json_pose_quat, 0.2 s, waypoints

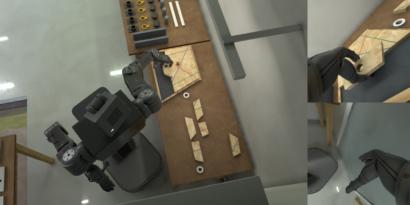R 128 -196 93, -32 0 -95, 95 0 -32, 81, tips 13 -10 103, 18 89 104, 3 90 105, -11 90 102, -24 88 86. L -225 590 81, 0 0 -100, -51 -86 0, 43, tips 13 -10 104, 19 -66 105, 5 -66 105, -8 -36 47, -18 -35 43. Base. Camera 433 -44 1645, -30 23 -93, 66 76 -3
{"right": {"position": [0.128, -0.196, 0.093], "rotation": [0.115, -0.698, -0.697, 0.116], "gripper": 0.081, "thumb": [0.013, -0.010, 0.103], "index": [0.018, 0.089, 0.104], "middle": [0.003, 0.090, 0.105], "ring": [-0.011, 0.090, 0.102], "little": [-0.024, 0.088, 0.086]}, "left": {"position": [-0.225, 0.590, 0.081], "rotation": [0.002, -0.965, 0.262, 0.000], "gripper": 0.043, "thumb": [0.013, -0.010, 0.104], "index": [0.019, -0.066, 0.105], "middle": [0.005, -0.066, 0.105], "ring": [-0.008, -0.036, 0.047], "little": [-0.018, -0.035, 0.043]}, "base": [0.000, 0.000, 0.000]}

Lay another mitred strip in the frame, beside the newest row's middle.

{"right": {"position": [0.128, -0.197, 0.093]}, "left": {"position": [-0.229, 0.591, 0.072], "rotation": [-0.001, -0.965, 0.264, 0.004], "gripper": 0.029, "thumb": [0.016, -0.047, 0.093], "index": [0.018, -0.047, 0.101], "middle": [0.005, -0.047, 0.099]}}
